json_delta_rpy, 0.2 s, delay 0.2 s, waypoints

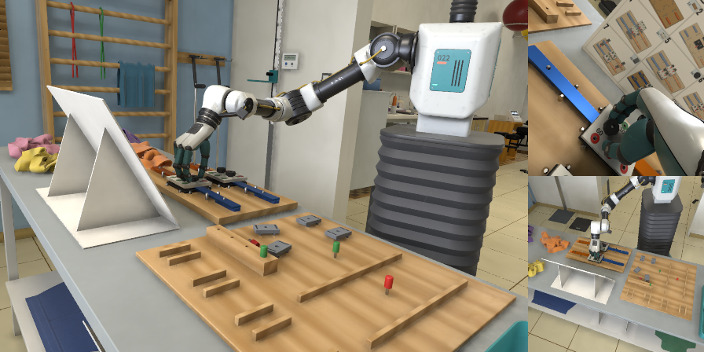R 478 -536 59, -1 0 -100, 99 -10 -1, 35, tips 15 21 124, 24 71 125, 6 72 126, -10 40 66, -22 40 59. Base. Camera 1245 116 315, -84 -48 -24, -51 86 7

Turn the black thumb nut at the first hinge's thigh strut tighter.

{"arm": {"position": {"x": 1.0, "y": -1.7, "z": 2.0}, "rotation": {"roll": 0.3, "pitch": 0.0, "yaw": 37.6}, "grip": 0.35, "thumb": {"thumb_x": -0.7, "thumb_y": 1.5, "thumb_z": -0.1}, "index": {"index_x": 0.0, "index_y": -0.2, "index_z": 0.0}, "middle": {"middle_x": 0.0, "middle_y": -1.0, "middle_z": -1.0}, "ring": {"ring_x": 0.0, "ring_y": -0.1, "ring_z": -0.4}, "little": {"little_x": 1.0, "little_y": -1.0, "little_z": 1.0}}}
